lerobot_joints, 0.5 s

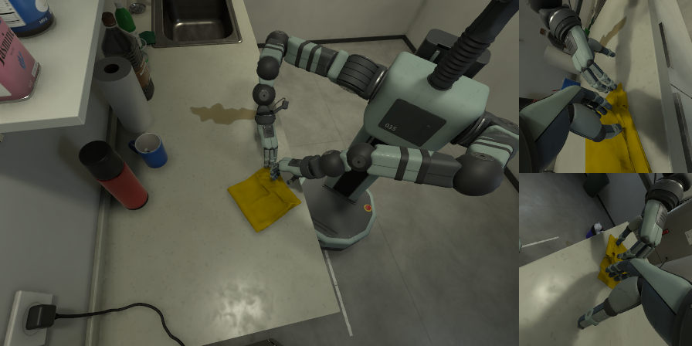R joints 137 99 59 126 70 -12 -108, 368 -341 28, 6 -5 -100, 64 77 0, 81, tips 12 -10 103, 18 89 104, 4 89 105, -11 91 103. L joints 112 -12 70 80 28 -10 -80, 430 -242 44, 19 -7 -98, 3 100 -6, 29, tips 12 -19 105, 17 -60 106, 3 -60 105, -11 -61 102. Torso joints 695. Camera 822 -136 755, -44 -22 -87, -55 83 7
{"right_j1.pos": 136.7, "right_j2.pos": 99.2, "right_j3.pos": 59.1, "right_j4.pos": 126.1, "right_j5.pos": 70.1, "right_j6.pos": -12.3, "right_j7.pos": -108.5, "right_grip.pos": 100, "right_thumb_x.pos": 12.2, "right_thumb_y.pos": -10.2, "right_thumb_z.pos": 103.3, "right_index_x.pos": 17.9, "right_index_y.pos": 89.2, "right_index_z.pos": 103.8, "right_middle_x.pos": 3.8, "right_middle_y.pos": 89.4, "right_middle_z.pos": 105.3, "right_ring_x.pos": -10.8, "right_ring_y.pos": 90.5, "right_ring_z.pos": 102.6, "left_j1.pos": 111.6, "left_j2.pos": -11.7, "left_j3.pos": 69.8, "left_j4.pos": 79.8, "left_j5.pos": 28.0, "left_j6.pos": -9.9, "left_j7.pos": -79.8, "left_grip.pos": 36, "left_thumb_x.pos": 12.5, "left_thumb_y.pos": -18.7, "left_thumb_z.pos": 104.5, "left_index_x.pos": 17.5, "left_index_y.pos": -60.2, "left_index_z.pos": 105.6, "left_middle_x.pos": 3.2, "left_middle_y.pos": -60.3, "left_middle_z.pos": 105.2, "left_ring_x.pos": -10.8, "left_ring_y.pos": -60.8, "left_ring_z.pos": 101.9, "t1.pos": 695.3}

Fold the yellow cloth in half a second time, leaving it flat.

{"right_j1.pos": 137.1, "right_j2.pos": 99.2, "right_j3.pos": 59.3, "right_j4.pos": 128.3, "right_j5.pos": 69.9, "right_j6.pos": -10.6, "right_j7.pos": -105.3, "right_grip.pos": 100, "right_thumb_x.pos": 12.3, "right_thumb_y.pos": -10.3, "right_thumb_z.pos": 103.6, "right_index_x.pos": 18.5, "right_index_y.pos": 89.6, "right_index_z.pos": 103.4, "right_middle_x.pos": 3.9, "right_middle_y.pos": 89.8, "right_middle_z.pos": 105.1, "right_ring_x.pos": -10.8, "right_ring_y.pos": 90.5, "right_ring_z.pos": 102.6, "left_j1.pos": 110.6, "left_j2.pos": -9.7, "left_j3.pos": 72.9, "left_j4.pos": 84.3, "left_j5.pos": 36.0, "left_j6.pos": 2.7, "left_j7.pos": -63.3, "left_grip.pos": 38, "left_thumb_x.pos": 12.6, "left_thumb_y.pos": -17.8, "left_thumb_z.pos": 104.5, "left_index_x.pos": 17.4, "left_index_y.pos": -60.9, "left_index_z.pos": 105.6, "left_middle_x.pos": 3.2, "left_middle_y.pos": -61.0, "left_middle_z.pos": 105.2, "left_ring_x.pos": -10.8, "left_ring_y.pos": -61.5, "left_ring_z.pos": 101.9, "t1.pos": 696.0}
